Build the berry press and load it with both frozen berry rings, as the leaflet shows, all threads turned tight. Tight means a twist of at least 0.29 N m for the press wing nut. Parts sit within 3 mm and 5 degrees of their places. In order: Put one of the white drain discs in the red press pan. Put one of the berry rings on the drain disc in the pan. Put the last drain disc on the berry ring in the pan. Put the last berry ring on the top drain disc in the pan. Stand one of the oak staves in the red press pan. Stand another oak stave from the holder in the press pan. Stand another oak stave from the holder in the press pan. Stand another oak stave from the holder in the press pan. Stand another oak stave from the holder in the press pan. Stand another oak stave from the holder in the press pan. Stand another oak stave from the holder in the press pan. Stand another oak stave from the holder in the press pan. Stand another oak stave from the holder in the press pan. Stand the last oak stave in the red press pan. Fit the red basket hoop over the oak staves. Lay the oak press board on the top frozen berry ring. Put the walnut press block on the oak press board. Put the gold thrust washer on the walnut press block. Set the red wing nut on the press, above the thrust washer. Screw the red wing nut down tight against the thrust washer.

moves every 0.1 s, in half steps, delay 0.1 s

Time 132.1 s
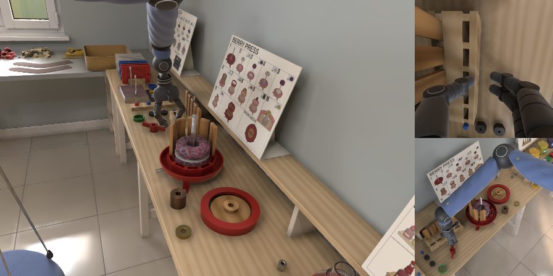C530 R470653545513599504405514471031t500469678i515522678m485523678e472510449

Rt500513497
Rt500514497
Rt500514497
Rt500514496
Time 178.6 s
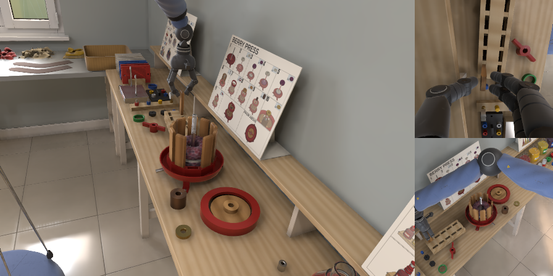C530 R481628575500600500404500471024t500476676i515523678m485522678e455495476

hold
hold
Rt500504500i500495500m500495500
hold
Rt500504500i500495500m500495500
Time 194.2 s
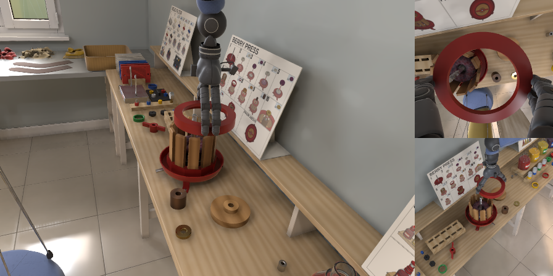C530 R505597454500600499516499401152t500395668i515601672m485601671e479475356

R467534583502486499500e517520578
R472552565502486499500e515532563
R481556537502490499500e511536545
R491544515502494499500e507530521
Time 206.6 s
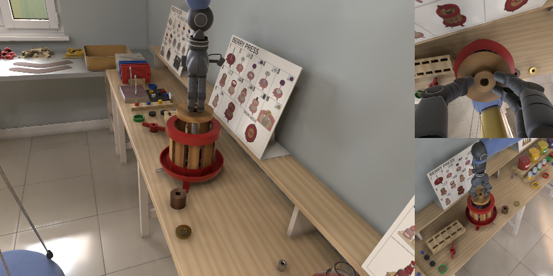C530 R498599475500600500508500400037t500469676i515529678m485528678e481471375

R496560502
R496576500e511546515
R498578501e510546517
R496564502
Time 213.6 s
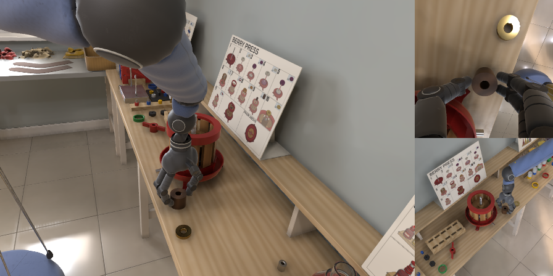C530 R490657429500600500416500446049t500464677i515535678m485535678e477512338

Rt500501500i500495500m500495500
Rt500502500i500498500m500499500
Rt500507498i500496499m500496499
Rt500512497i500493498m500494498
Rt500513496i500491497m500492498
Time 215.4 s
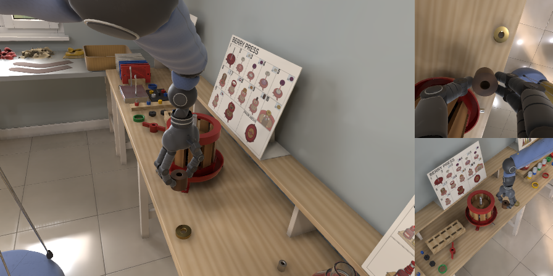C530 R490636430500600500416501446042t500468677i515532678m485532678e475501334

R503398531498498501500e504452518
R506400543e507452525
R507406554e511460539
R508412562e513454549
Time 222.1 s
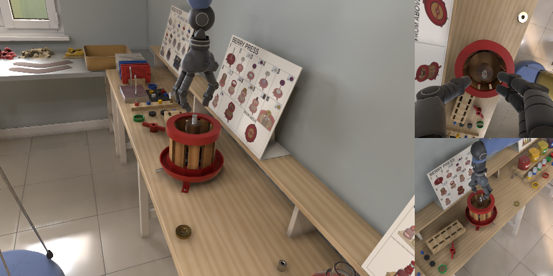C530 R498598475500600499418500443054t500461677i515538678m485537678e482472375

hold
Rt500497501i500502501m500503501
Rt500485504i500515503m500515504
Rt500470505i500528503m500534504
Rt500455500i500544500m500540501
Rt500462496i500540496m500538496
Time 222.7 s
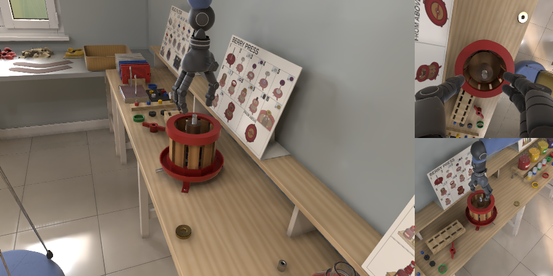C530 R498598475500600499418500442096t500440682i515557682m485560683e482472375

Rt500478496i500526496
Rt500489497m500512497
Rt500494498
hold
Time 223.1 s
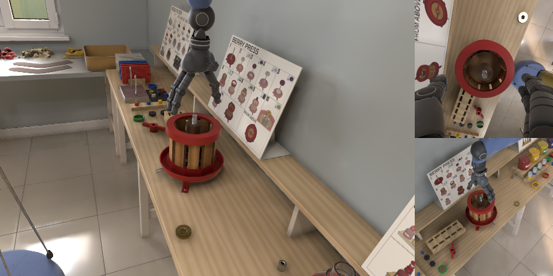C530 R498598475500600499418500442152t500409677i515590678m485590678e482472375

R497496488500504500500t500508500i500492500m500491500
R495498465500510500500t500513500i500488500m500488500
R493508440500514500500t500512500i500489500m500489500
R492524418500516500500t500509499i500490499m500490499
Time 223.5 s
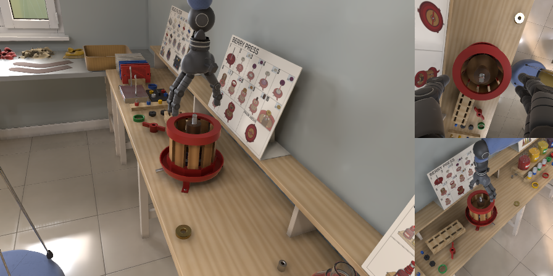C530 R498598470500600499416500446141t500417677i515581679m485580679e481473371

R492538407500518500500t500507500i500489500m500489500e490526419
R493546405500518500500t500507500i500489500m500489500
R493546407500516500500t500507500i500489500m500489500
R492548407500516500500t500507500i500489500m500489500
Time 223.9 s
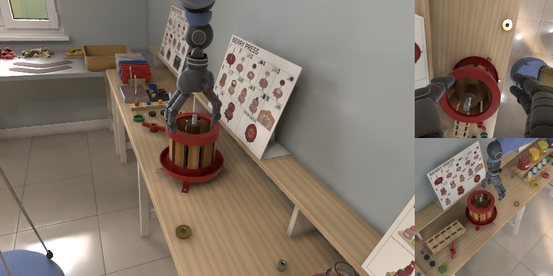C530 R497607450500600500409500458119t500427677i515568678m485568678e479477354

R492548409500516500500t500507500i500489500m500489500
R492550409500516500500t500508500i500489500m500489500e477534425
R493552411499516498500t500508500i500489500m500489500
R491554412499516498500t500509500i500488498m500489497e472550423
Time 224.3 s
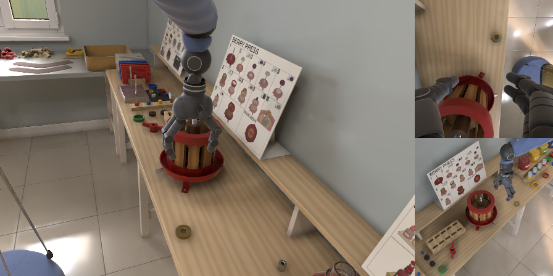C530 R497618430500600500405500469097t500435677i515555678m485555678e475485336

R493558416500516500500t500509500i500488493m500488492e469566420
R496562417500516500500t500509500i500488487m500488487
R494568424500518500500t500509500i500493491m500495493
R493574431500518500500t500510495i500496492m500496492
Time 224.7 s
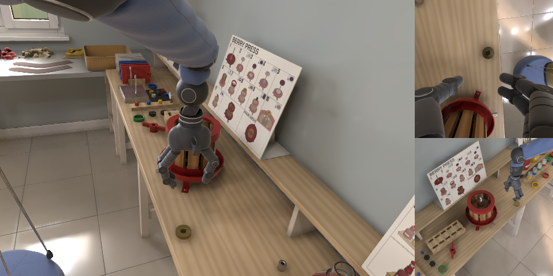C530 R496630414500600500402500479074t500445677i515541672m485541671e468496320

R494580442499518498500t500512489i500497494m500497494
R496586456499518498500t500512485e494536487
R496580471499514498500t500509493i500498498m500498499e498536496
R497560488t500507501i500494498m500494498
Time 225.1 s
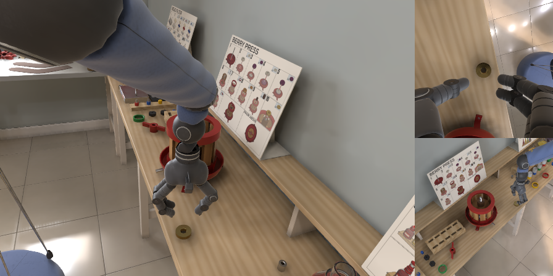C530 R495650400500600499400499494052t500461665i515535662m485535662e465504314

R497536497502502499500t500498502i500501500m500500499e496536495
R498512501t500500495m500501500e495522494
Re495512494
R496496502i500501500
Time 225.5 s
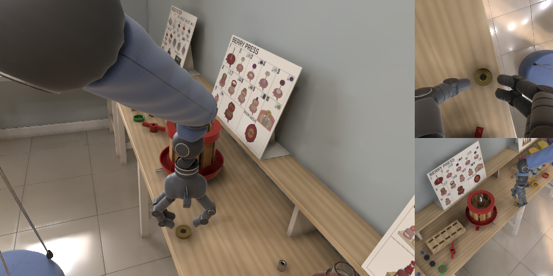C530 R496657399500600500400500496049t500463663i515535662m485534661e465510314

Rm500501500
hold
hold
R500514500
R502530499
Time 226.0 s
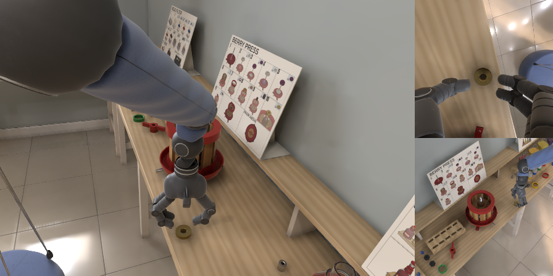C530 R495657399500600500400500496049t500464660i515535662m485535662e464511314

R499532498
R500526500499500498500
R497522499
R496516502
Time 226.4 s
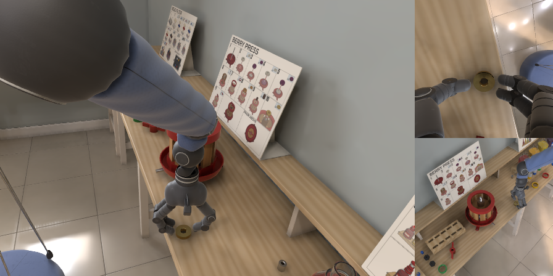C530 R496664399500600500400500496049t500464660i515535662m485535662e466514316

R496508502
hold
hold
hold
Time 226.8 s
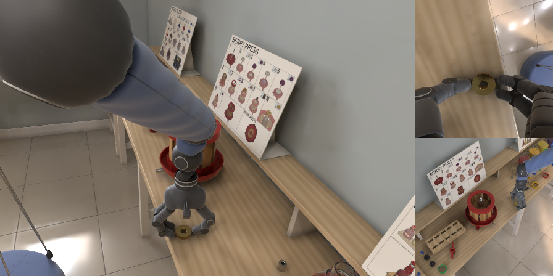C530 R496667399500600500400500496049t500464660i515535661m485535661e466515317

Ri500501500
hold
Rm500501501
hold
Rt500504498i500496499m500496499
Rt500505499i500495499m500495499
Rt500504499
R498498501t500498500i500495499m500494499
Rt500496500i500495500m500495500
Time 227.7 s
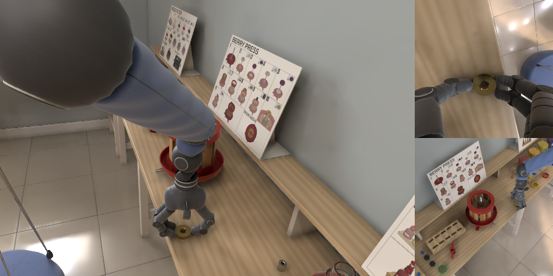C530 R496667399500600500400500496042t500467659i515532660m485531660e466515317

Ri500495500m500495500
Ri500495500m500501500
Ri500495500
Rt500502500i500499499m500498499
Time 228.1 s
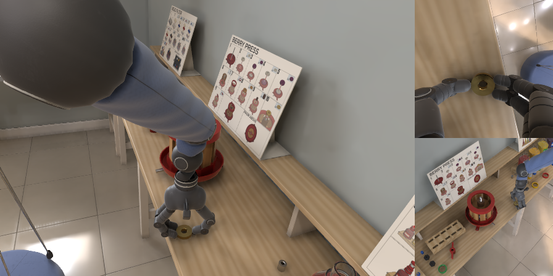C530 R496667399500600500400500496041t500464659i515527660m485527660e466515317

Rt500507498i500496498m500494498
Rt500511497i500494497m500490497
Rt500511496i500492496m500491497
Ri500492496
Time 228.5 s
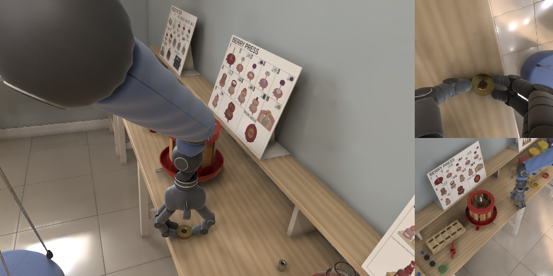C530 R496667399500600500400500496037t500466659i515525660m485525659e466515317

Rt500508497i500492497m500492498
Ri500492498
hold
hold
R498482501
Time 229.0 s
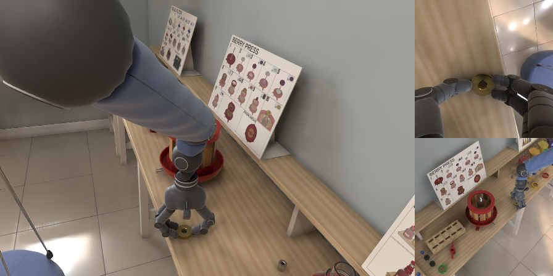C530 R496667399500600500400500496036t500466659i515525660m485525660e466515317

R498466501e498486495
R497452503e496480491
R498442510500496500500e497480493
R499424522500492500500t500509496i500492496m500491496e498476495
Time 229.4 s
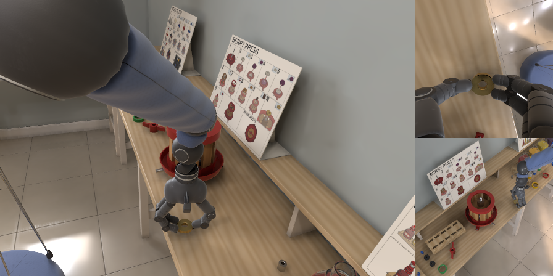C530 R496660399500600500400500495036t500466659i515525661m485525660e465512315

R500408539500490500500t500511496i500491496m500490496e505470506
R498406555500490500500t500512496i500490496m500489496e517462523
R498412569498490501500
R501414576498490501500m500489495
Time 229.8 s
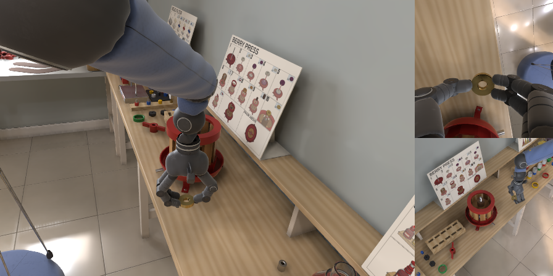C530 R496642408501600501401501488036t500467659i515525661m485525660e466506316

R499422581498490501500i500490495
R501426585498490501500
R500428588500490500500
R498432589500490500500e528464568
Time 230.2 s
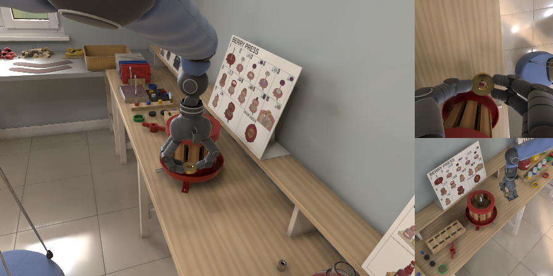C530 R497626426501600500402501481036t500467659i515524661m485525661e472499327

R499432590500490500500
R500434592498490501500
R500438592500490500500e523468582
R499440597501490502500e519446588
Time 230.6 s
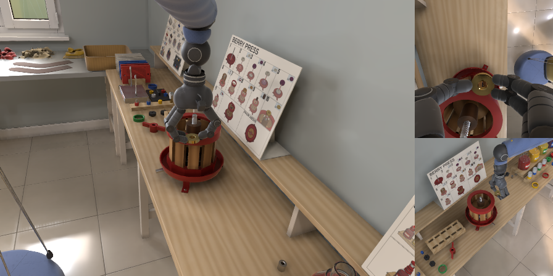C530 R497612445500600500404500474036t500467659i515524661m485525661e478491343

R499444597500490500500e516444589
R498450599500488500500e514460590
R498464595500488500500e512480586
R499490572500488500500e510498568
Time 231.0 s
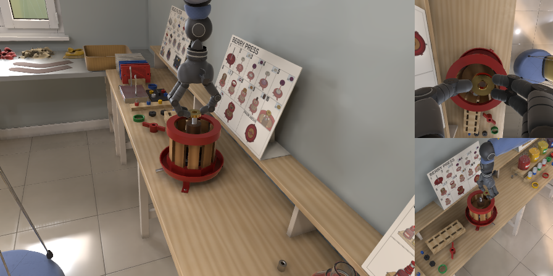C530 R497602466500600500406500466036t500467659i515524661m485525661e482480362

R497514543502492499500e507510541
R497514519502496499500e505514515
Re502508504
hold
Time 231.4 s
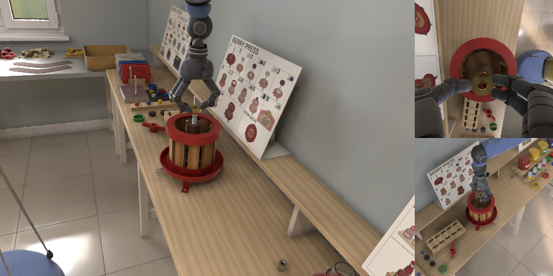C530 R497604475500600500408500461036t500467659i515524661m485525661e483480373

hold
R496498502
hold
hold
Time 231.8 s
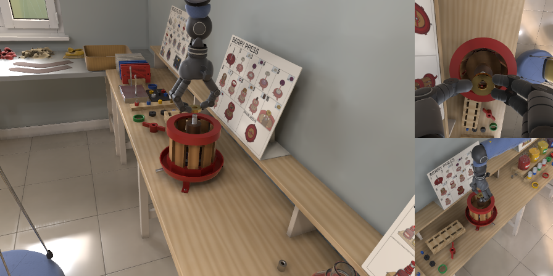C530 R497604475500600500408500461036t500467659i515524661m485525661e483480373

hold
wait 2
R497506497501500502500
R498516496502500504500
R498522496
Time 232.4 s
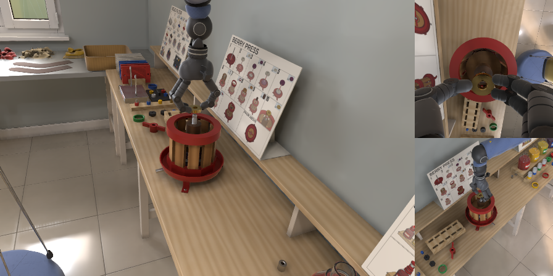C530 R497604474500600500408500461036t500467659i515524661m485525661e483481373

R497522499
R498522501
R498524501
R496526500t500511496i500490496m500488494
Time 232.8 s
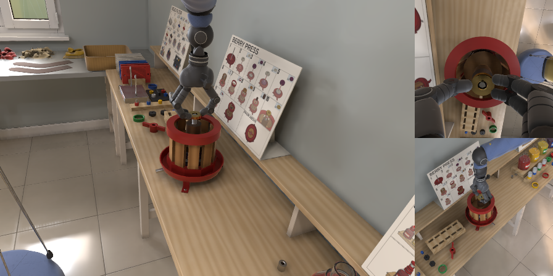C530 R497610474498600501408499461036t500467659i515524660m485525661e484484373

R496524500
R498512501
hold
R496496500
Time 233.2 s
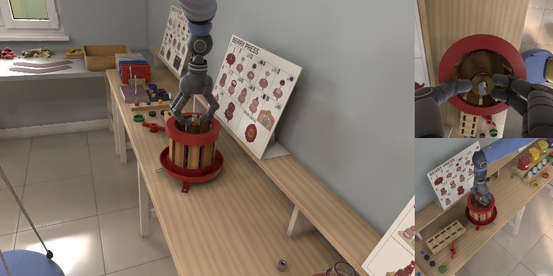C530 R497615474498600501408499461036t500466659i515524661m485525660e484487374

hold
hold
hold
Rt500506498i500495498m500494497
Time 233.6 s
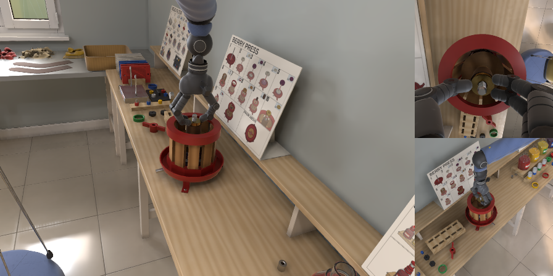C530 R497615474498600501408499461036t500466659i515524661m485525660e484488373

Rt500499500i500501500m500499500
Rt500499502i500502500m500502500
R498496501t500497505i500504500m500503500
R498484501t500497507i500504500m500505500
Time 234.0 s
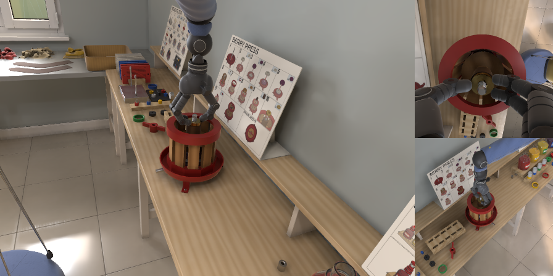C530 R497615474498600501408499461037t500466659i515525661m485525661e484487373

R496470502t500497506
R496456502t500499502i500506500m500506500
R496450502t500500497i500507500m500506500e496474495
R498454501t500502493
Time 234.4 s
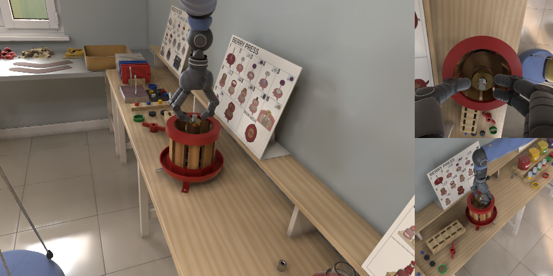C530 R497610474498600501408499461045t500462666i515529661m485530661e484485372

R496464502
R496478502t500501496i500501499
hold
hold
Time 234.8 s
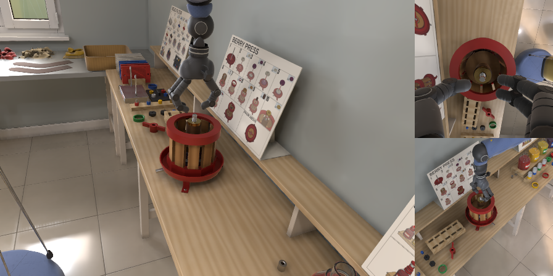C530 R497603474498600501408499461048t500464659i515535661m485535661e483480371

hold
hold
Rt500498503i500502503m500502502
Rt500487512i500514512m500514511
Rt500469519i500534519m500534518
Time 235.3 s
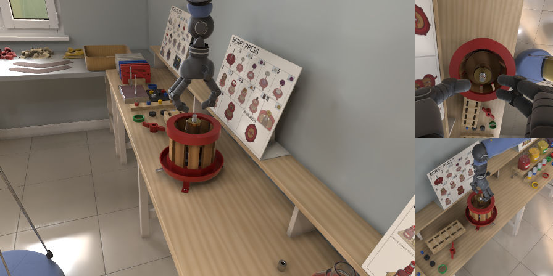C530 R497603474498600501408499461051t500463660i515536662m485536662e483481371

Rt500453515i500542515m500542515
Rt500460507i500536507m500536507
Rt500477500
Rt500489498i500512499m500512499
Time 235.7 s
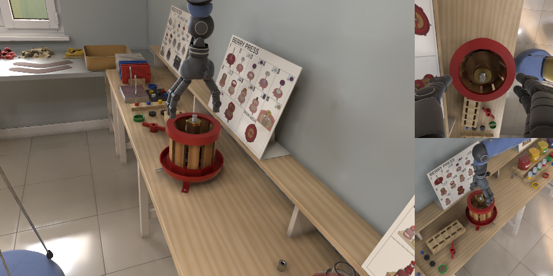C530 R497603474498600501408499461145t500415678i515582679m485582679e483481372

Ri500507499m500507499
Ri500504499
R493490510500494500500t500509500i500491500m500490500
R483476525500486500500t500512500i500488500m500488500
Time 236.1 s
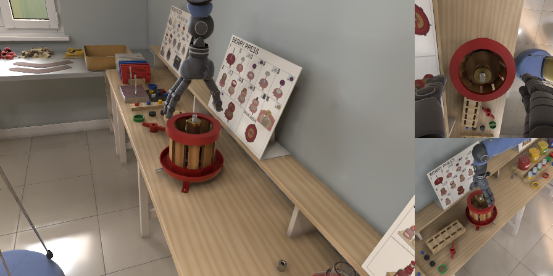C530 R497603474498600501408499461152t500408677i515590678m485591678e483481372

R469480549500478500500t500511500i500489500m500489500
R453502571499472498500t500509499i500490499m500490499e505496570
R446526585499472498500t500507500i500489500m500489500e506508587
R443538589500474500500t500506500i500489500m500489500e505518590
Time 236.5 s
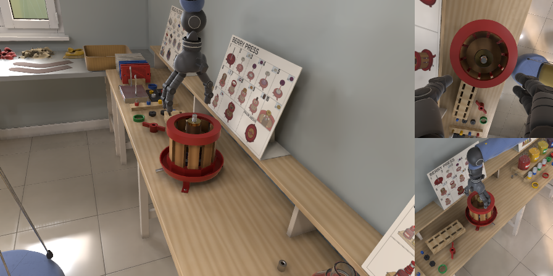C530 R490602486499600501416499445129t500423677i515574678m485574678e483478381

R445544584500476500500t500506500i500488500m500488500
R448544580501476497500t500507500i500489500m500488500
R448546580502476499500t500507500i500489500m500489500
R448546580502478499500t500508500i500488500m500488500
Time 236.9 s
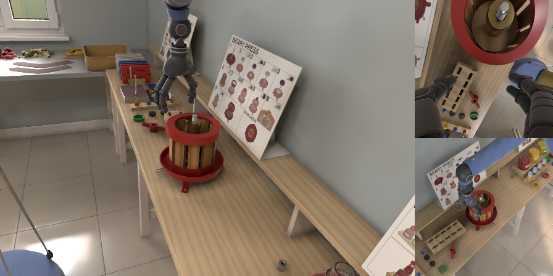C530 R480611502499600500426499432109t500430677i515562678m485562678e484483401

R447550583502478499500t500508500i500488500m500488500e489534593
R447552583501478497500t500509500i500488500m500488500e485534594
R448552580501478497500t500509500i500488500m500488500e482536591
R449552577502480499500t500510500i500488500m500488500e479538586
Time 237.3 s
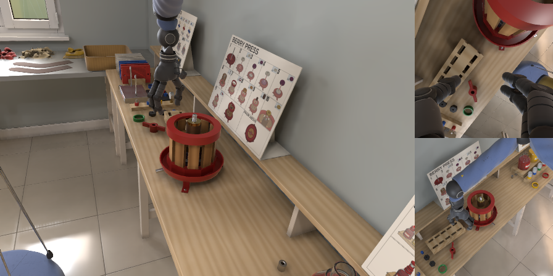C530 R468623521499600499440499420083t500441677i515547678m485546678e481489422

R449554577502478499500t500509500i500489500m500489500
R451554577502478499500t500511500i500495500m500495500
R452558574502478499500t500511500i500496500m500496500
R455562571501478497500t500512500
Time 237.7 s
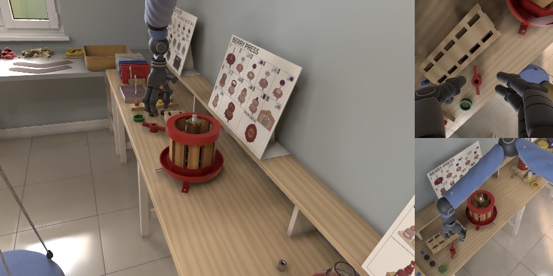C530 R458636538499600500454499411061t500453677i515536678m485536678e476497441

R465560555501482497500t500502499i500497499m500497499
R479552531502488499500t500510498i500491498m500491498
R492536508t500502500i500499500m500499500
Rt500510498i500495499m500495499
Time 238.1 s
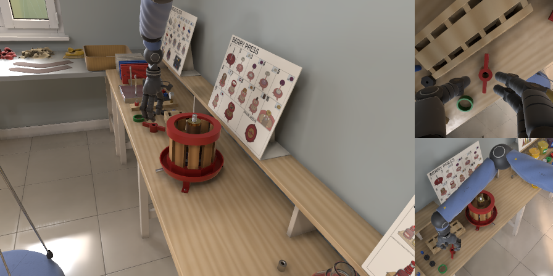C530 R452648548500600499465499406045t500462676i515530677m485530677e469507455

Rt500501501i500504501m500504501
hold
Rt500498501
hold
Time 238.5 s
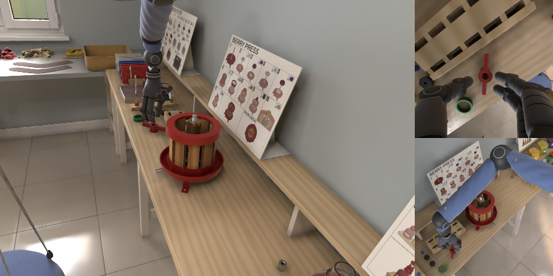C530 R452649547500600500465500406045t500465677i515533678m485532678e469508454

hold
hold
R497498499
hold
hold
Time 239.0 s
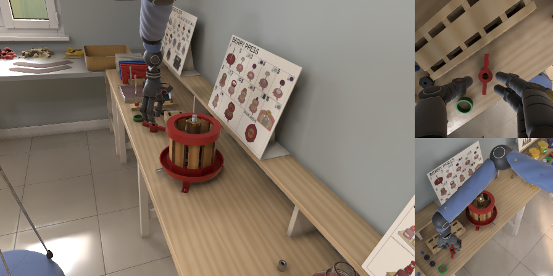C530 R452649547500600500465500406046t500465677i515533678m485533678e470508454

R497500499
hold
hold
hold
R497512499
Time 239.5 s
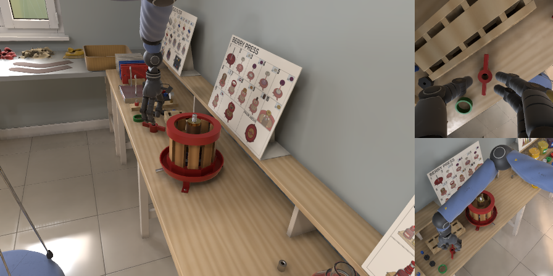C530 R452650547500600500465500406046t500465677i515533678m485533678e470508454

R498528496
R498538495e494524511
R497534499e493524514
R496528502
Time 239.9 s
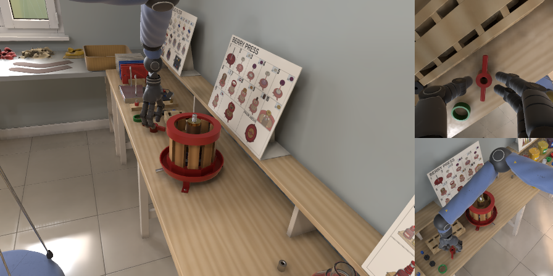C530 R452655546500600500465500406046t500465677i515533678m485533678e469511455

R497522499
R497512499
hold
hold
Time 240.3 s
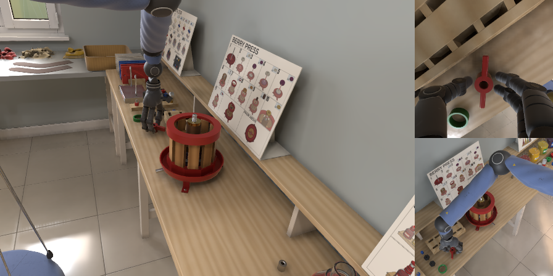C530 R452660546500600500465500406046t500465677i515533678m485533678e468515456

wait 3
Rt500504500i500496500m500496500
Rt500505500i500495500m500495500
Rt500505500i500495500m500495500
Rt500505500i500495500m500495500
Rt500505500i500495500m500495500
